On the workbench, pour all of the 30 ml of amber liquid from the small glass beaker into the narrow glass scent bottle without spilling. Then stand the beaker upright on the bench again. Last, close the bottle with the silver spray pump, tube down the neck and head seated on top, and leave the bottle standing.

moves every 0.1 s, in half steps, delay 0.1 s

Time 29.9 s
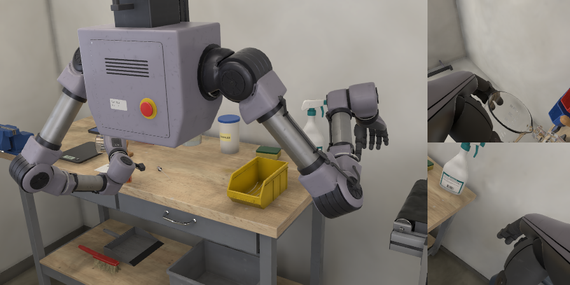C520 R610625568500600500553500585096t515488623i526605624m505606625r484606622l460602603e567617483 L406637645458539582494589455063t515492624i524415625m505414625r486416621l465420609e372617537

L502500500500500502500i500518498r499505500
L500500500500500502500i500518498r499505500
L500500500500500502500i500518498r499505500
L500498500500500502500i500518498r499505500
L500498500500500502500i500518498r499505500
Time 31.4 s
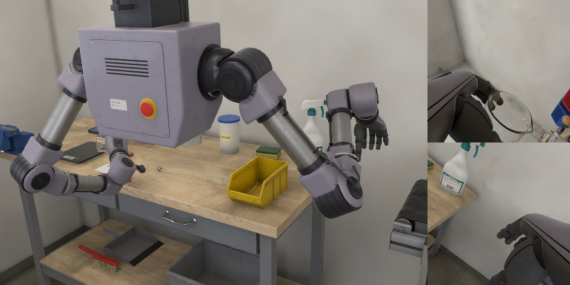C520 R610625568500600500553500585096t515488623i526605624m505606625r484606622l460602603e567617483 L406637645456536582488589455063t515492624i524415625m505414625r486416622l465420609e372617537

L502500500501500504500i500518498r499505499
L502500500499500504500i500518498r499505500
L502500500499500506500i500518498r499505500
L502498500501500506500i500518498r499505500
L502498500501500508500i500518498r499505500
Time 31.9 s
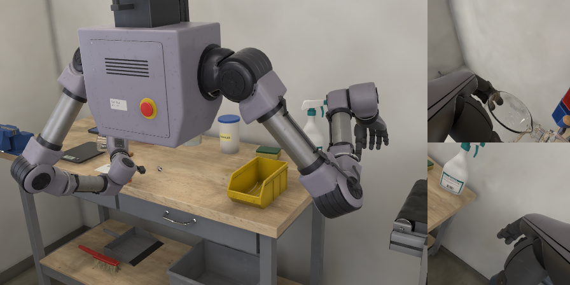C520 R610625568500600500553500585096t515488623i526605624m505606625r484606622l460602603e567617483 L407637645454534582485588455063t515492624i524415625m505414625r486416622l465420609e373617537

L504498499499500508500i500518498r499505500
L504498499499500508500i500518498r499505500
L504498499499500508500i500518498r499505499
L504500501501500508500t502463493i500518498r499505499
L504500501501500508500i500518498r499505499
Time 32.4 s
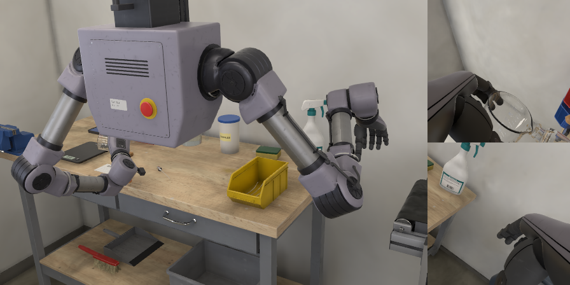C520 R610625568500600500553500585096t515488623i526605624m505606625r484606622l460602603e567617483 L408636645452531582478587455063t515492624i524415625m505414625r486416622l465420609e373617537

L504498499500500510500i500518499r499505500
L504498499500500512500i500518499r499505500
L506498499500502512500i500518498r499505500
L506500501500500512500i500518498r499505500
L506500501500500514500i500518498r499505500
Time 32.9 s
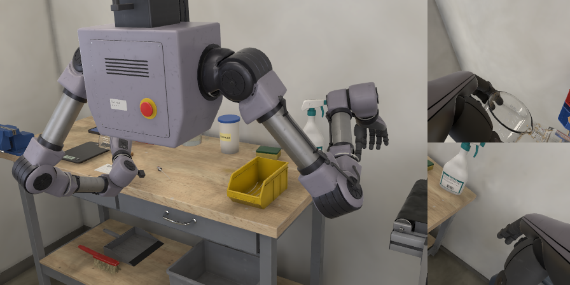C520 R610625568500600500553500585096t515488623i526605624m505606625r484606622l460602603e567617483 L409636645449525583470584456063t515492624i524415626m505414625r486416622l465420609e373618538

L506500501500500514500i500518498r499505500
L506498499500500514500i500518498r499505499
L504498499500500512500i500518498r499505499
L504498499502500510500i500518498r499505499
Li500518498r499505500
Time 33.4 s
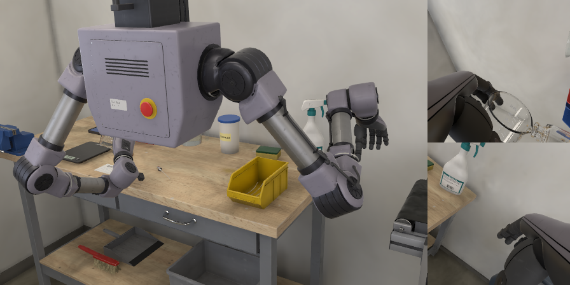C520 R610625568500600500553500585096t515488623i526605624m505606625r484606622l460602603e567617483 L410635645447519582460580456063t515492624i524415626m505414625r486416621l465420609e374618538

L502500502500500502500i500518498r499505500
Li500518498r499505500
L500500500i500518498r499505500
Li500518498r499505500
Li500518498r499505500
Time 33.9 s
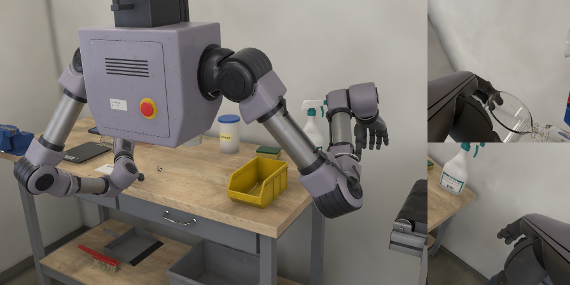C520 R610625568500600500553500585096t515488623i526605624m505606625r484606622l460602603e567617483 L410635645446517582459580456063t515492624i524415626m505414625r486416622l465420609e374618538

Li500518498r499505499
Li500518498r499505499
Li500517498r499505499
Li500517498r499505500
Li500518498r499505500
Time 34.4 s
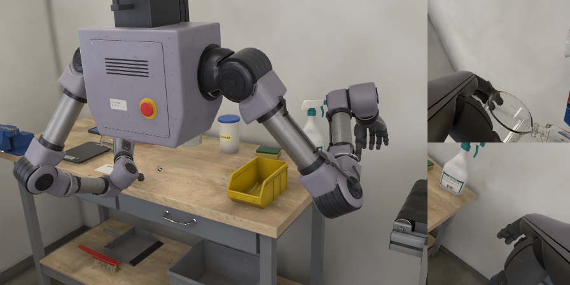C520 R610625568500600500553500585096t515488623i526605624m505606625r484606622l460602603e567617483 L410635645446517582459580456063t515492624i524415625m505414625r486416621l465420609e374618538

Li500518499r499505500
Li500518499r499505500
Li500518499r499505500
Li500518498r499505500
Li500518498r499505499
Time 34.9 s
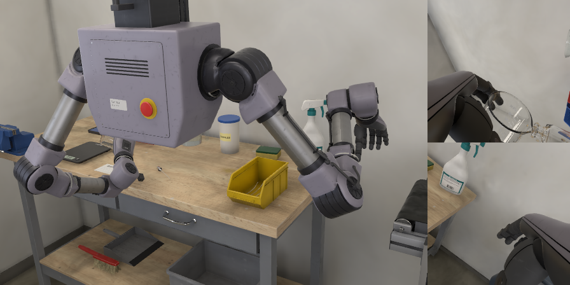C520 R610625568500600500553500585096t515488623i526605624m505606625r484606622l460602603e567617483 L410635645446517582459580456063t515492624i524415626m505414625r486416622l465420609e374618538

Li500518498r499505499
Li500518498r499505499
Li500517498r499505500
Li500517498r499505500
Li500517498r499505500
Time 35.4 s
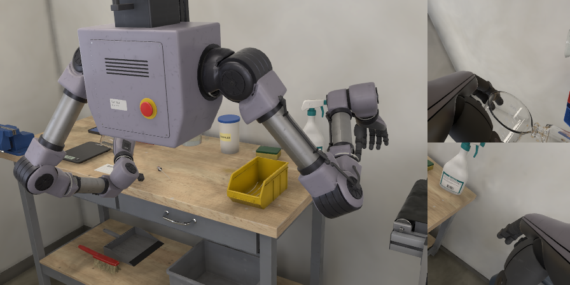C520 R610625568500600500553500585096t515488623i526605624m505606625r484606622l460602603e567617483 L410635645446517582459580456063t515492624i524415626m505414625r486416621l465420609e374618538

L498498500499500494500i500518498r499505500
L494498501500500486500i500518498r499505500
L490498500500500476500i500517499r499505500
L486498500498498468500i500517499r499505499
L484496499498498464500i500518498r499505499
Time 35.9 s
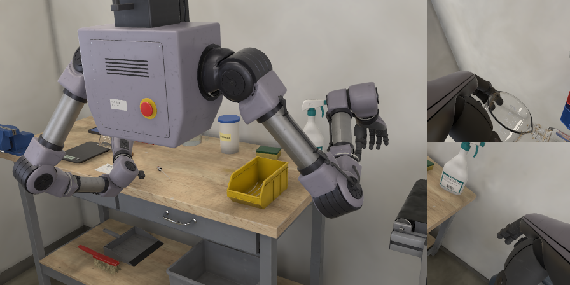C520 R610625568500600500553500585096t515488623i526605624m505606625r484606622l460602603e567617483 L409635645449525582470584456063t515492624i524415626m505414625r486416622l465420609e374618538

L484496499500498464500i500518498r499505499
L484496501499498462500i500518498r499505500
L484498501499498462500i500517498m500513499r499505500
L484498501499498462500i500517498r499505500
L482498499500498464500i500517498r499505500
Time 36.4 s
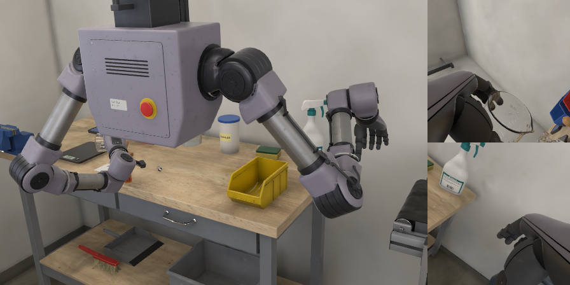C520 R610625568500600500553500585096t515488623i526605624m505606625r484606622l460602603e567617483 L405635645459542581500589454063t515492624i524415625m505414625r486416622l465420609e372617537

L480496500498498464500i500518498r499505500
L478496500498500464500i500518498r499505499
L480496501500500464500i500518498r499505499
L480496501499500462500i500517498r499505499
L481492505497500462500i500517498r499505500
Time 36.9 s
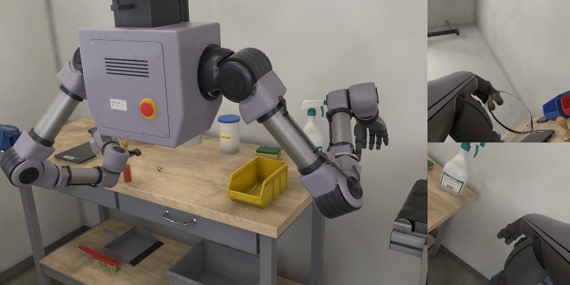C520 R610625568500600500553500585096t515488623i526605624m505606625r484606622l460602603e567617483 L400635645476554580530583453063t515492624i524415625m505414626r486416621l465420609e366612537

L481484509498504464500i500517498r499505500
L489474518498510468500i500518498r499505500
L501464526497516472500i500518498r499505500
L520462533494520475500i500518499r499505500
L541466535492526477500i500518499r499505499
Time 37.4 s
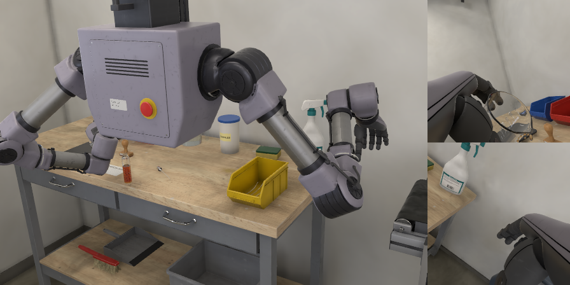C520 R609625568500600500553500585096t515488623i526605624m505606625r484606622l460602603e567617483 L399629650500561579549569447063t515492624i524415625m505414626r486416622l465420609e352599547

L561476536490528479500i500518498r499505499
L575484532491530481500i500518498r499505499
L582490528489530482500i500518498r499505500
L584492528489532482500i500517498r499505500
L585492532489532482500i500517498r499505500
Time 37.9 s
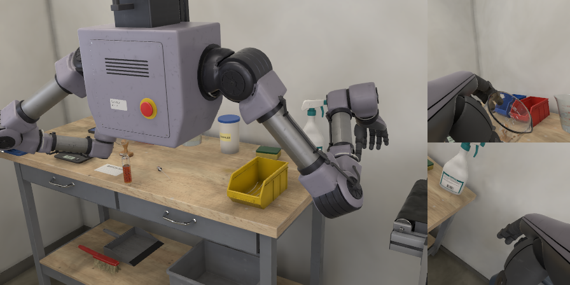C520 R610625568500600500553500585096t515488623i526605624m505606625r484606622l460602603e567617483 L418625658532565569544554428063t515492624i524415625m505414626r486416622l465420609e348593561

L584494530489530484500i500518498r499505500
L586492529489532484500i500518498r499505499
L587492531489532482500i500518498r499505499
L583492532489532482500i500517498r499505499
L585494532489530482500t503463493i500517498r499505500
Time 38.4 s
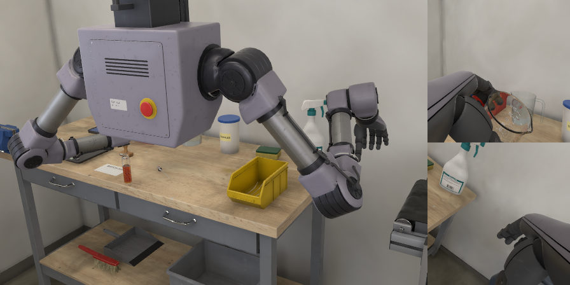C520 R609625568500600500553500585096t515488623i526605624m505606625r484606622l460602603e566617483 L441623665559564548529539413063t515492624i524415625m505414626r486416621l465420609e361610562

L586494529489530482500i500517498r499505500
L590498529489532482500i500518499r499505500
L590506525489534486500i500518499r499505500
L591518519488534490500i500518498r499505500
L592528512487534494500i500518498m500514498r498505499
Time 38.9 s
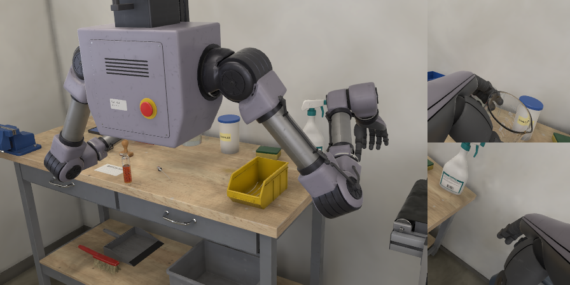C520 R610625568500600500553500585096t515488623i526605624m505606625r484606622l460602603e566617483 L465623671579558522507526404063t515492624i524415626m505414626r486416622l465420609e383624569

L594538506485534497500i500518498r498505499
L596542503485534497500i500518498r498505499
L598544501485536497500i500517498r498505500
L598546501485536497500i500517498r498505500
L600546501486536498500i500517498r498505500
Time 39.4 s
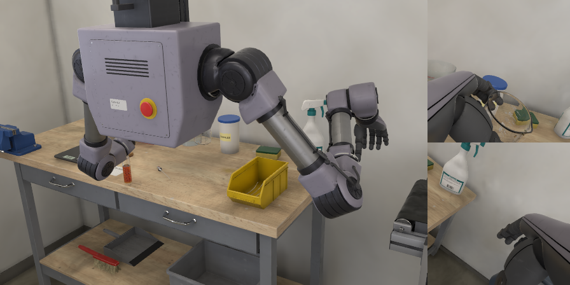C520 R610625568500600500553500585096t515488623i526605624m505606625r484606622l460602603e566617483 L489633671583555489478514403063t515492624i524415625m505414626r486416621l465420609e405629580

L600546501486536498500i500518498r498505500
L600544501486536498500i500518498r498505500
L598548501487536498500i500518498r498505500
L596550501487532498500i500517498r498505499
L581554500489526498500i500517499r498505499
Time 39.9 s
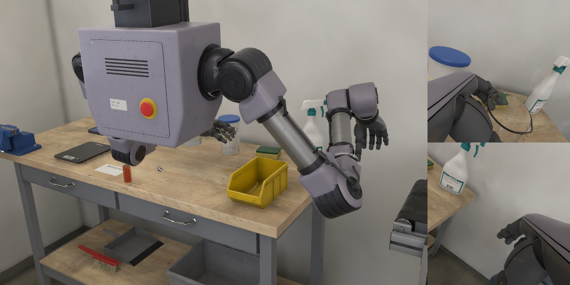C520 R610625568500600500553500585096t515488623i526605624m505606625r484606622l460602603e566617483 L514645670576549457449503414063t515492624i524415625m505414626r486416622l465420609e429624594

L569558500492520499500t504463493i500517499r498505499
L545556500496510501500i500518498r498505500
L524550500i500518498r498505500
L510542498t503463493i500518498r498505500
L504528499i500518498r498505500
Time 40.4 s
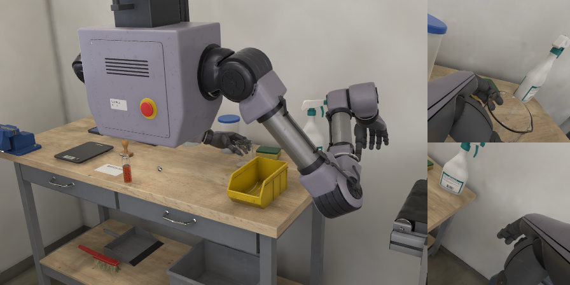C520 R610625568500600500553500585096t515488623i526605624m505606625r484606622l460602603e566617483 L526659670570546446439499421063t516492624i524415625m505414626r486416622l465420609e444613606

L502514502i501518498r498505500
Li501518498r498505500
Lt502463493i501518498r498505500
L498502498500502500500i501517498r498505499
Li501517498r498505499
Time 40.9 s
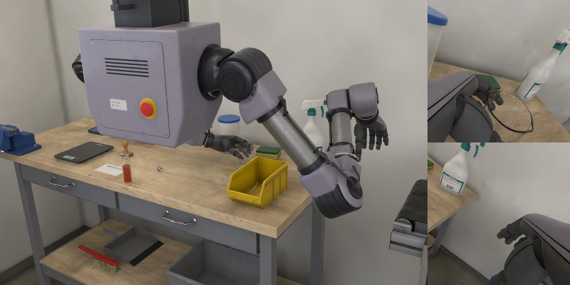C520 R610625568500600500553500585096t515488623i526605624m505606625r484606622l460602603e566617483 L527662670570546446439499420063t516492624i524415625m505414626r486417622l465420609e446611608

Li501517499r498505499
L500502500t501463493i501518499r498505500
Li501518499r498505500
Li501518498r498505500
Lt500477498i501511500m500508499r499503500
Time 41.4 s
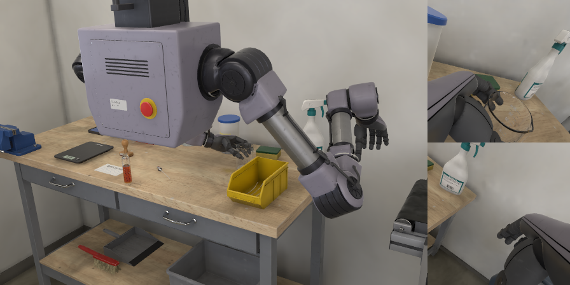C520 R610625568500600500553500585096t515488623i526605624m505606625r484606622l460602603e567617483 L527662670570546445439500421063t516492624i524415626m505414626r486417622l465420609e446611609

Lt500496500i500502500m500501500r500501500
Lt500501500i500499500m500499500r500499500l500499500
hold
Li500499500m500499500r500498500l500498500
Lt500499500i500499500m500499500
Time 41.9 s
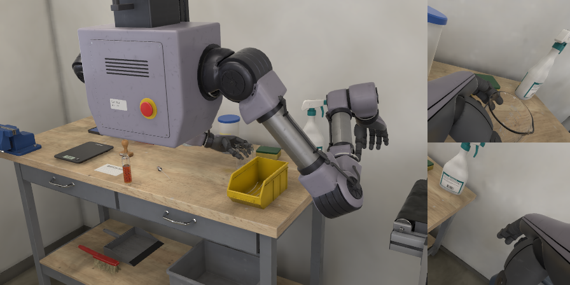C520 R610625568500600500553500585096t515488623i526605624m505606625r484606622l460602603e567617483 L527662670570546445439500421067t516495624i524414626m505413626r486415622l465419609e446611609

Lt500503500i500496500m500496500r500496500l499496500
Lt500507500i501492500m500493500r499493500l498492500
Lt499510500i501490500m500490500r499490500l498490498
Lt499509500i501490500m500489500r499489500l498491497
Lt499506500i501492500m500491500r499491500l498492497
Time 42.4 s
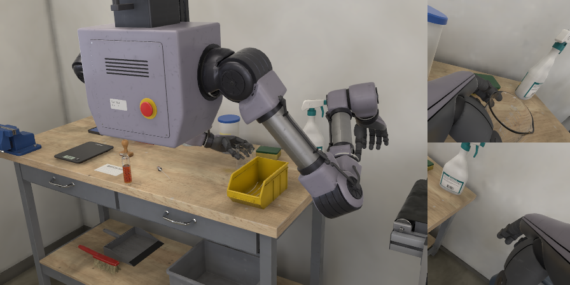C520 R610625568500600500553500585096t515488623i526605624m505606625r484606622l460602603e567617483 L527662670570546445439499421085t515504624i525404626m505404626r485406622l463409608e446611609

Lm500496500l499495498
L498498502i500499500m500500499l499497499
L491494508i500501500l500498499
L480486516
L468476524
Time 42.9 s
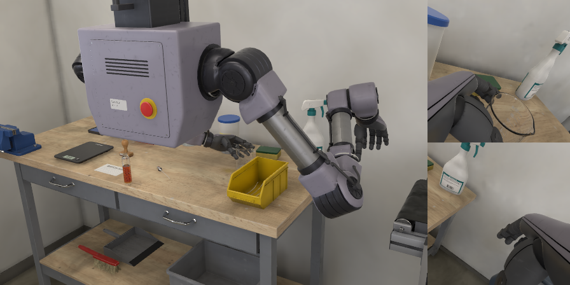C520 R610625568500600500553500585096t515488623i526605624m505606625r484606622l460602603e567617483 L526661671570546445439499421094t515508624i525399626m505399625r484399622l461402605e445610609

L459466530
L451452533
L451442531
L453436522
L458434516
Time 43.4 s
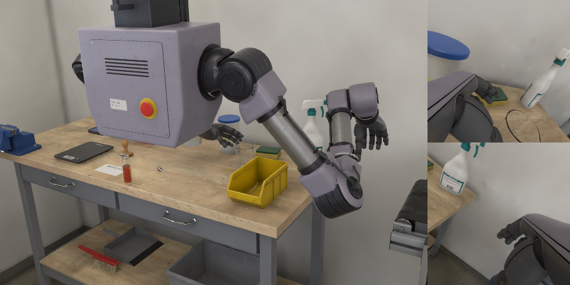C520 R610625568500600500553500585096t515488623i526605624m505606625r484606622l460602603e567617483 L514649678570546446439499421094t515508624i525399625m505399625r484399622l461403606e438611611

L467444506
L476454502
L487478498
hold
hold
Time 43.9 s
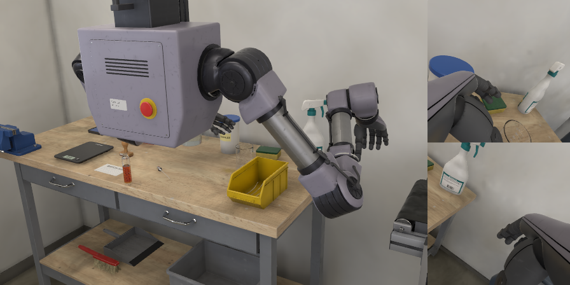C520 R610625568500600500553500585096t515488623i526605624m505606625r484606622l460602603e567617483 L508638679570546446439499421094t515508624i525399625m505399625r484399622l461403606e430613611

hold
hold
hold
L500498502
L501498504
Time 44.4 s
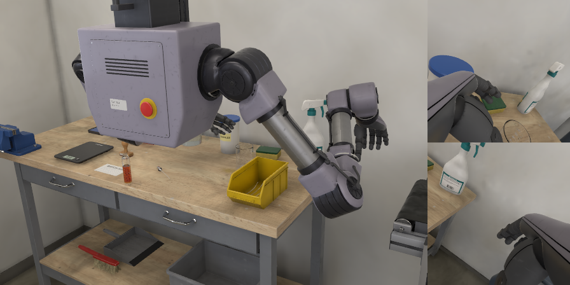C520 R610625568500600500553500585096t515488623i526605624m505606625r484606622l460602603e567617483 L508638679570546445439499421094t515508624i525399625m505399625r484399622l461403606e430613611

L500500502
hold
hold
L478508502507500505500t500499500i500501500m500502500r500501500l500502501
L452516504516502511500t500496500i500505500m500506500r500504500l501505502
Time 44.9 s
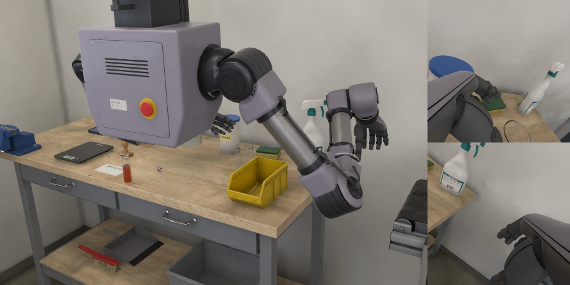C520 R610625568500600500553500585096t515488623i526605624m505606625r484606622l460602603e567617483 L508638680570546446439500421094t515508624i525399625m505399625r484399622l461403606e430613611

L428522505523504516500t500493500i499508500m500509501r501508500l502507503
L421524502526504520500t500491500i499510500m500510501r501510500l502508502
L416524498528506521500t500490500i499510500m500510500r501510500l502509501
L414522497528508523500t500489500i499510500m500511500r501510500l502509500
L416516496528510523500t500489500i499510500m500511500r501511500l502509500
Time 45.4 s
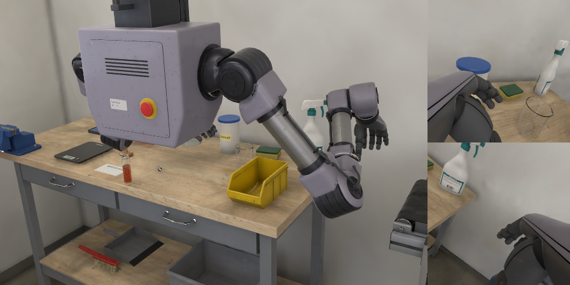C520 R610625568500600500553500585096t515488623i526605624m505606625r484606622l460602603e567616483 L488645681559568456435507424069t515496625i524412626m505412625r485411622l464416609e418616608

L420514494528510523500t500489500i499510500m500511500r501511500l502509500
L423510491527512524500t500490500i499511500m500511500r501511500
L427508488527514524500t500490500i500505500m500505500r500505500l501505500
L431504488526514522500t500496500i500505500m500505500r500505500l501503500
L434502485524516522500t500497500i500504500r500504500
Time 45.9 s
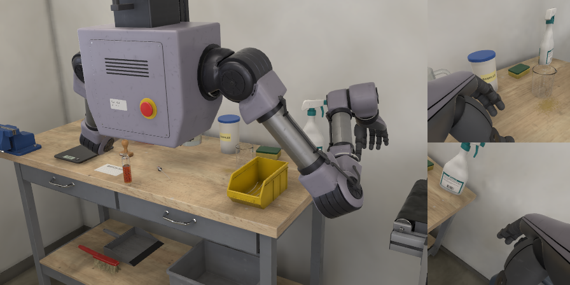C520 R610625568500600500553500585096t515488623i526605624m505606625r484606622l460602603e567616483 L467649679538588471426510433039t515480625i523426626m505427626r487426622l466427609e402616603

L436500485525518524500t500498499i500503499m500502499
L442496484523518524500t501489498i500506499m500503499
L446494483523518524500t500498500i500501500m500501500
L448494481522518522500t500496499i500502500m500501500
L452500480520520521500t499504501i500498501m500499501
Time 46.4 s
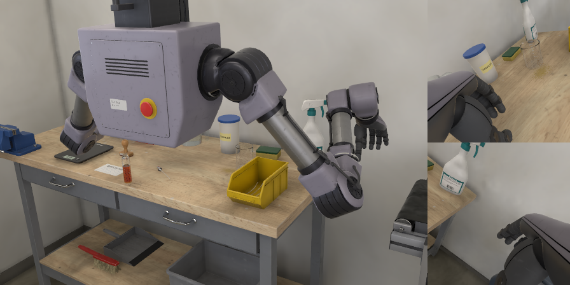C520 R610625568500600500553500585096t515488623i526605624m505606625r484606622l460602603e567616483 L450648676515598488415507448028t516474624i522431625m505431625r487430622l467428609e388614599

L460508481516518520500i500498500m500499500
L473528486513514516500
L482548491508510511500
L491562494
L495558497502502502500
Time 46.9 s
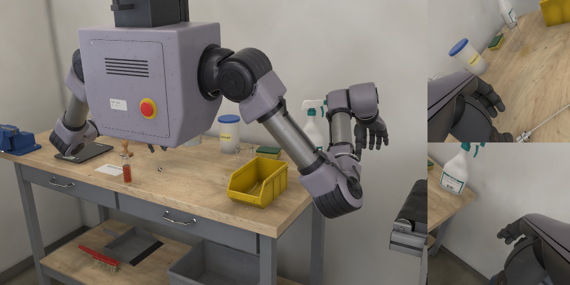C520 R610625568500600500553500585096t515488623i526605624m505606625r484606622l460602603e567617483 L441655673500600499408500460032t515477624i523430625m505430625r487430622l467428609e381613594

L498536500
L500514500
hold
hold
L500516500500498500500
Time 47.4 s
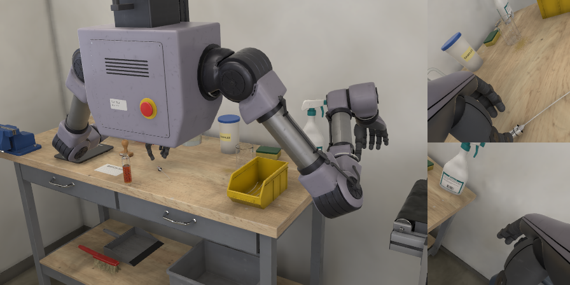C520 R610625568500600500553500585096t515488623i526605624m505606625r484606622l460602603e567617483 L441662673500600500408500460032t515477624i523429625m505430625r487430622l467428609e384616592

L500534500500494500500
L502542500
L502540500500496500500
L500532502
L500528500500498500500
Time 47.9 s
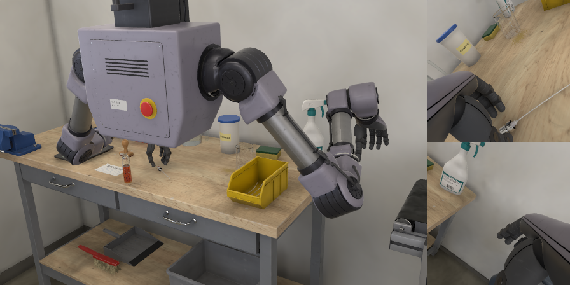C520 R610625568500600500553500585096t515488623i526605624m505606625r484606622l460602603e567617483 L441670673500600500410500457032t515477624i523429625m505430625r487430622l467428609e387619590

L500520500
L500514500
L500506500
hold
hold
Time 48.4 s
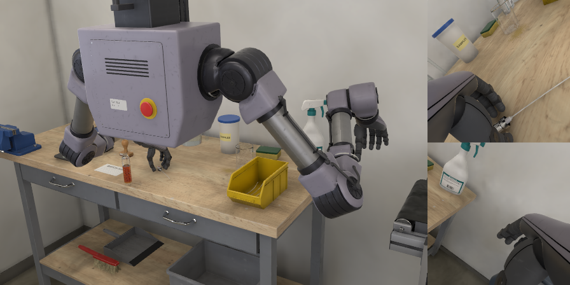C520 R610625568500600500553500585096t515488623i526605624m505606625r484606622l460602603e567617483 L441674673500600500410500457032t515477624i523429625m505430625r487430622l467428609e389620589

hold
Lt500498500i500501500m500501500r500502500l500502500
Lt500494500i500504500m500504500r500505500l501505500
Lr500505500
Lt500495500i500504500m500504500r500505500l501505500
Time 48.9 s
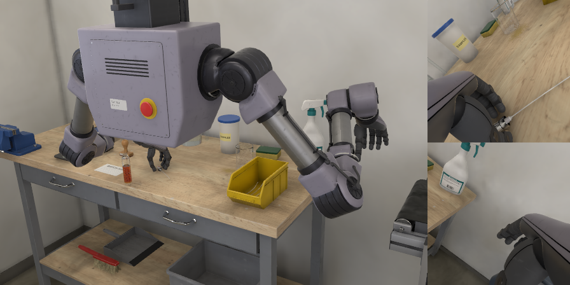C520 R610625568500600500553500585096t515488623i526605624m505606625r484606622l460602603e567617483 L441674673500600500410500457026t515473625i522432625m505432625r487433622l467432609e389620589

Lt500496500i500504500m500504500r500505500l501505500
Lt500496500i500504500m500504500r500505500
Lt500496500i500504500m500505500r500506500l501504500
Lt500495500i500504500m500505500r500506500l501504500
Lt500495500i500504500m500505500r501506500l501504500
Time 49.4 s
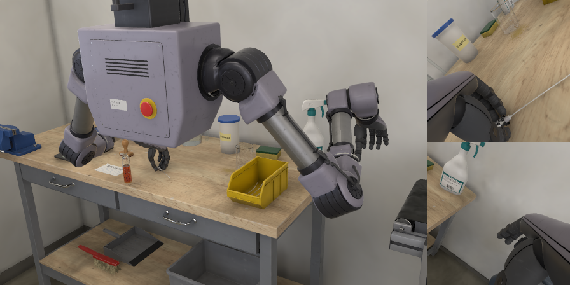C520 R610625568500600500553500585096t515488623i526605624m505606625r484606622l460602603e567617483 L441674673500600500410500457015t515467625i522437625m505438625r488441622l469438609e389620589

Lt500497499i500501500m500500499r500501500l501503500
Lt501490497i500504499m500501499
Lt502484494i499507497m500503498
Lt502483494i499508497m500505498
Li499510497m500507498r500501500l500501500
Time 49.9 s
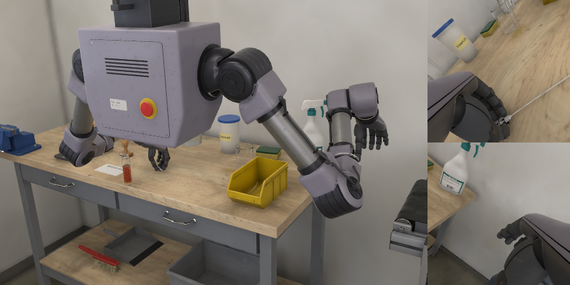C520 R610625568500600500553500585096t515488623i526605624m505606625r484606622l460602603e567617483 L441674673500600500410500457011t515464624i522438625m505438625r488443622l470442609e389620589

L500498500l500502500
L500486500
L498470500
L497452505503500504500
L495444509507498507500
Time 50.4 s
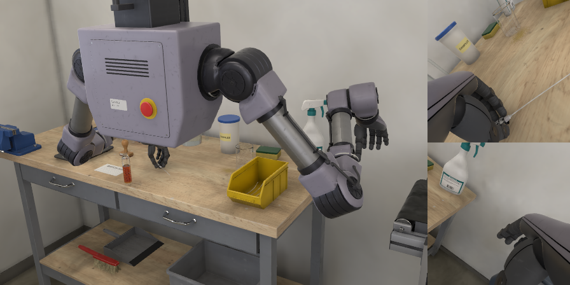C520 R610625568500600500553500585096t515488623i526605624m505606625r484606622l460602603e567617483 L441670673500600500410500457011t515464624i522438626m505439626r488444622l470444609e388619589

L492440514516498511500
L487444517523500514500
L483446521527500518500
L484448525530498519500
L484446523530496521500
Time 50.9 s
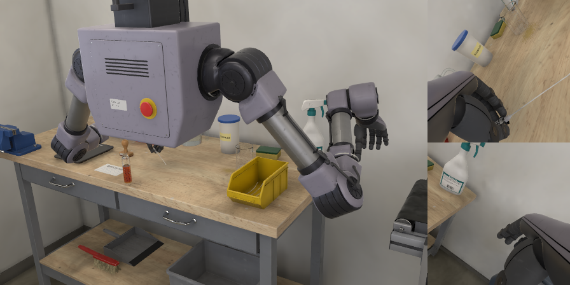C520 R609625568500600500553500585096t515488623i526605624m505606625r484606622l460602603e567617483 L437655678488598518411497455011t515464624i522438626m505439626r488444622l470444609e383617590

L483442521532496521500
L485436519534496518500
L487432517534496518500
L486428513534494518500
L486426511533494516500
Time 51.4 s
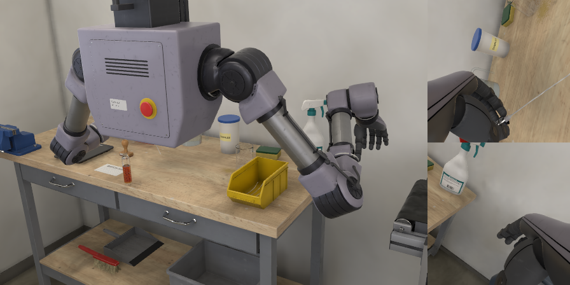C520 R610625568500600500553500585096t515488623i526605624m505606625r484606622l460602603e567617483 L433638684471585544413496451011t515464624i522438626m505439626r488444622l470444609e383618588

L485422507535494514500
L486418502535492514500
L487414496535492514500
L488414492535492512500
L485418486535490512500
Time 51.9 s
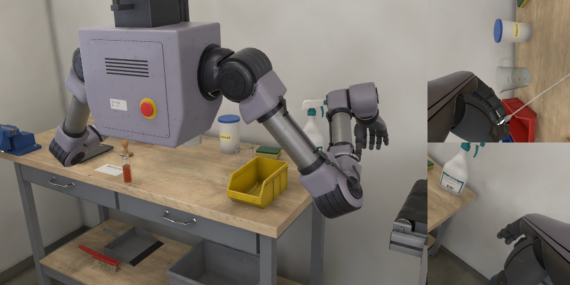C520 R610625568500600500553500585096t515488623i526605624m505606625r484606622l460602603e567617483 L429616685458563565417502445011t515464624i522438626m505439626r488444622l470444609e383618586

L482428481535488512500
L478448467533484513500
L471478452531482513500
L467506437527480516500
L464524423525480518500
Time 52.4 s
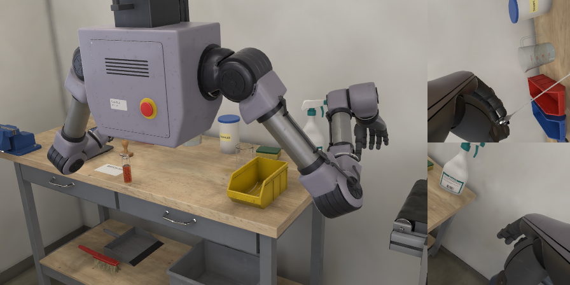C520 R610625568500600500553500585096t515488623i526605624m505606625r484606622l460602603e567617483 L422601677444537574424511436011t515464624i522438626m505439626r488444622l470444609e383622578

L469530414524482520500
L474530407523484524500
L483526405521488527500
L490524410517492527500m500507496
L495526426512494524500
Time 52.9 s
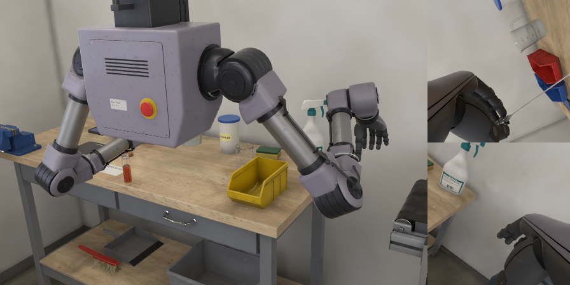C520 R610625568500600500553500585096t515488623i526605624m505606625r484606622l460602603e567617483 L415606654429509570431510429011t515464624i522438626m505439626r488444622l470444609e384625548

L499530445509498519500
L501530469506500511500
L500528486
L499520496
hold
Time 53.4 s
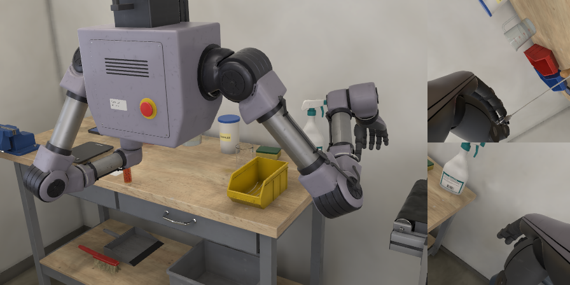C520 R610625568500600500553500585096t515488623i526605624m505606625r484606622l460602603e567617483 L415612644428497569431507428011t515465624i522438626m505439625r488444622l470444609e383622532

hold
hold
L498504500496500503500
L498508500494500503500
L500512500
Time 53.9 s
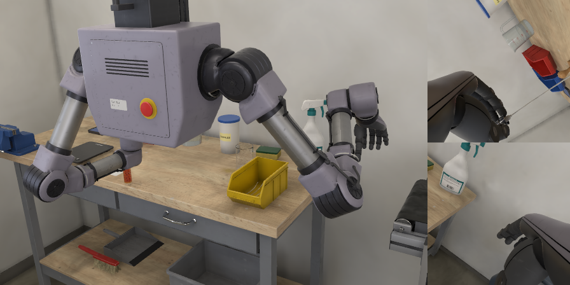C520 R610625568500600500553500585096t515488623i526605624m505606625r484606622l460602603e567617483 L415614644428497569431505428011t515465624i522438626m505439625r488444622l470444609e383622532

L500514500496500503500
L500514500
L500514500
L500520500
L500528500
